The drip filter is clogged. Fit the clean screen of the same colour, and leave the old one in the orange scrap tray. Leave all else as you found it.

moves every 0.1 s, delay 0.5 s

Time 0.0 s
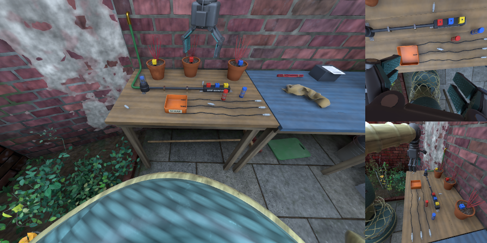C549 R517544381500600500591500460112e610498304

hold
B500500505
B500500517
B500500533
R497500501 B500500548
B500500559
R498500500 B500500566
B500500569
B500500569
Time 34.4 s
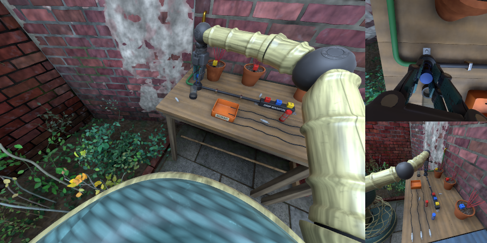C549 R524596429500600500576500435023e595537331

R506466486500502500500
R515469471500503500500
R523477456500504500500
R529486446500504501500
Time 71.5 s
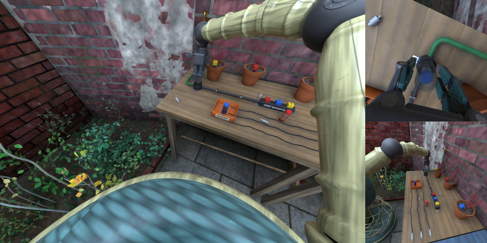C549 R524596429500600500516500599056e579511325

R500500500500446500500
R500500500500447500500
R500500500500447500500
R500500500500447500500
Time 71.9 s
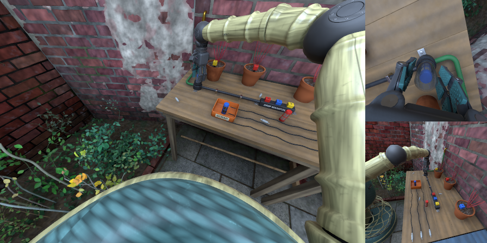C549 R524595429500600500438500579056e585518327

R500500500500446500500
R500500500500446500500
R500500499500447500500
R499500500500447500500
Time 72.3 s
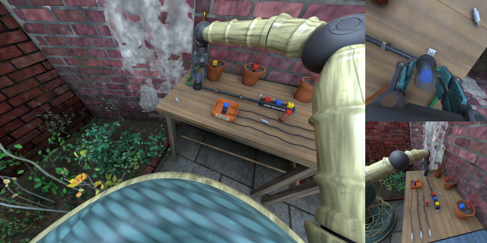C549 R524595429500600500401500510056e589524328

R500501500500448500500
R500500500500449500500
R500500500500449500500
R499500500500449500500
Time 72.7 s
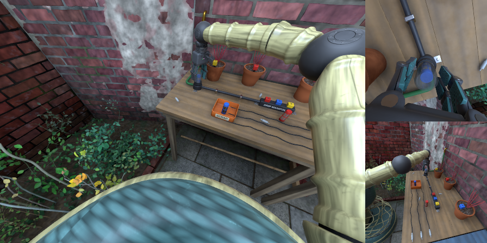C549 R524595429500600500424500435056e592530330

R499500500500449500500
R500500499500449499500
R500500500500449499500
R499500500500449500500
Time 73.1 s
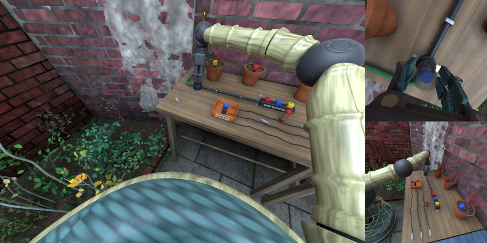C549 R524595429500600500491500400056e594535331

R499500500500449500500
R500500499500449500500
R500500500500457500460
R500500500500478500460
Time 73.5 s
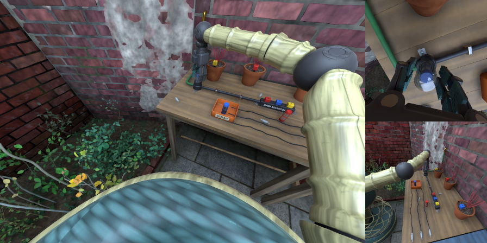C549 R524596429500600500563500422056e595538331

R500500500500504500460e497491500
R500499500500529500460e496485498
R500500500500545500490
R500500500500552500490
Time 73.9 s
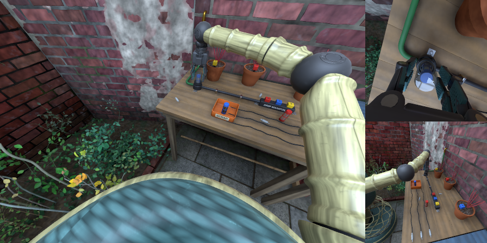C549 R524596429500600500599500486056e596542332

R500500500500552500490
R500500500500552500500
R500500500500552500500
R500500500500552500500
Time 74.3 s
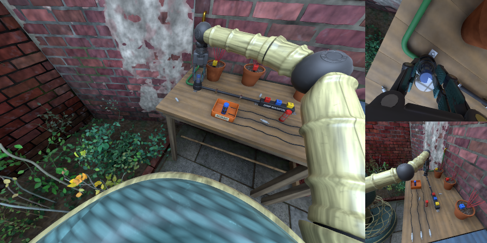C549 R524596429500600500595500469040e595538331

R500500500500552500500
R500500500500552500500
R500500500500552500500
R500500500500552500500e493486498
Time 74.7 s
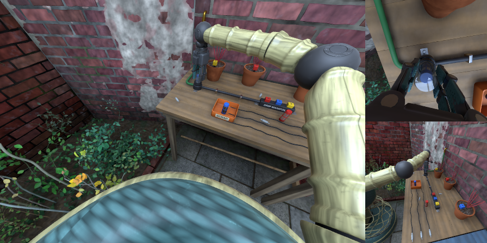C549 R524596429500600500546500411040e594534331

R500500500500552500500
R500500500500552500500
R500500500500553500500
R500500500500552500500
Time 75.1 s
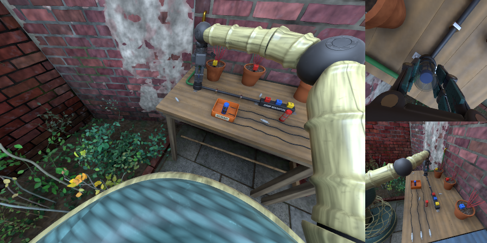C549 R524596429500600500470500404040e592530330

R500500500500544500500
R500499500500536500500
R500499500500531500500
R500499500500530500500
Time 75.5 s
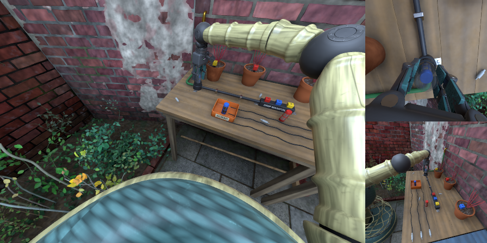C549 R524596429500600500411500453040e589524329

R500499500500530500500e493489497
R500499500500530500500
R500499500500530500500
R500499500500530500500
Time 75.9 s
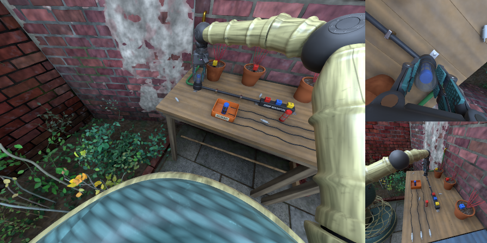C549 R524596429500600500401500514040e587520328

R500499500500530500500
R500499500500531500500
R500499500500531500500
R500499500500529500500
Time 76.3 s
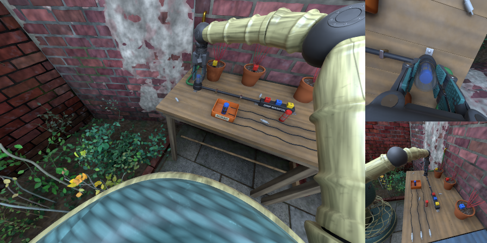C549 R524596429500600500417500556040e584517327

R500499500500523500500
R500500500500491500500
hold
R500500500500493500500
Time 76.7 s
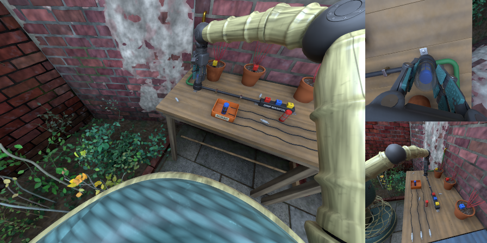C549 R524596429500600500450500587040e581513326

hold
hold
R500500500500512500500
R500500500500523500500
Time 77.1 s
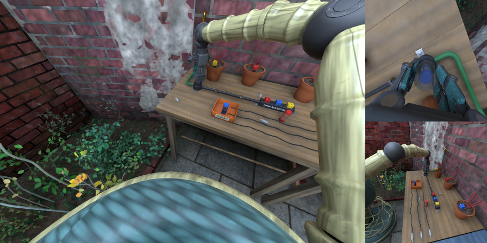C549 R524596429500600500457500590042e581513326

R500500500500518500500
hold
hold
hold
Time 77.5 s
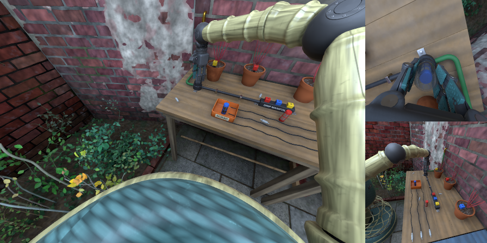C549 R524596429500600500462500593041e581513326

R500500500500503500522
hold
hold
hold
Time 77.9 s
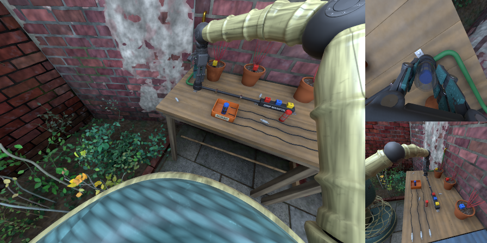C549 R524596429500600500475500597041e580512326

R499494500
R500484500
R500470499500494500526
R500456497500485500500
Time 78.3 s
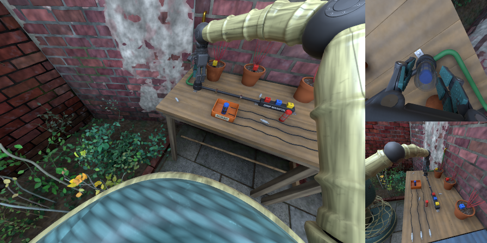C549 R524597430500600500477500597064e580512326

R501454491500478500500
R502462480500476500500
R503475475500480500500
R503487477500485500500
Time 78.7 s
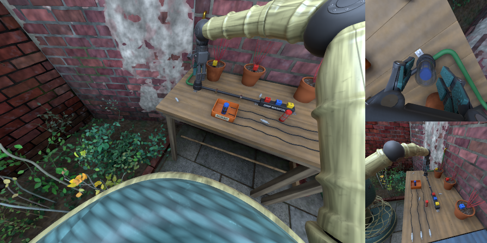C549 R524590429500600500475500597064e579510324

R502496484500491500500
R501500493500496500500
hold
hold
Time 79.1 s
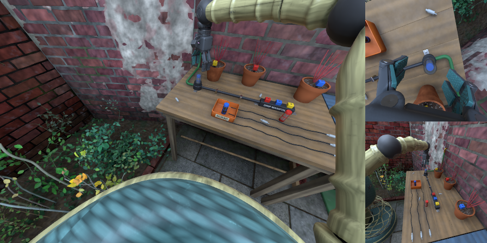C549 R525574422500600500445500584090e585502318

hold
hold
hold
hold
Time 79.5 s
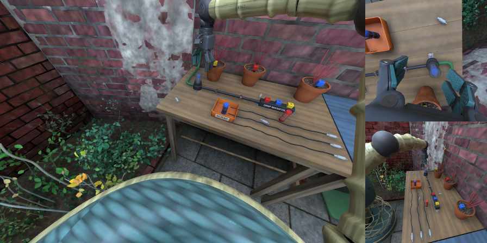C549 R525573418500600501438499579090e589500316

hold
hold
hold
hold
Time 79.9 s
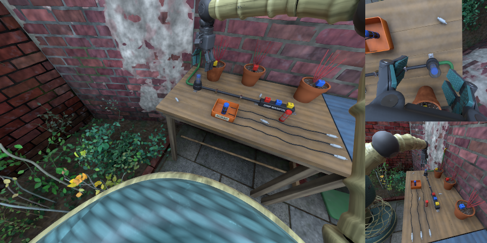C549 R525573418500600501439500579090e589500316

hold
hold
hold
hold
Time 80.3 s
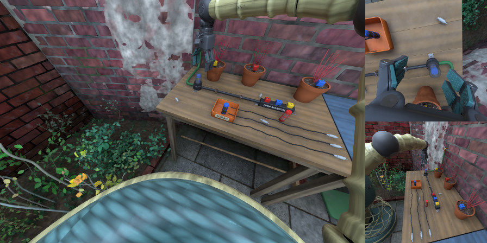C549 R525573418500600500439500579090e588500316

done
